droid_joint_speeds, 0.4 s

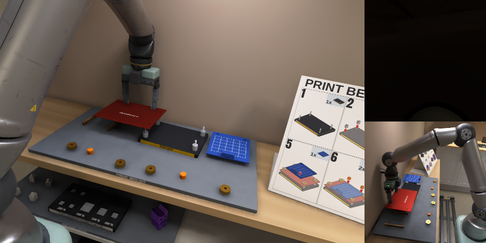R joints 37 27 39 99 -18 63 10, 538 -59 936, -2 1 -100, -3 -100 0, 93. Torso joints 424. Camera -142 -354 1261, 87 18 -46, 25 -96 9

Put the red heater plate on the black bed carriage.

[0.36, 0.08, -0.06, -0.13, -0.03, 0.05, -0.37, 0.24, 0.000]
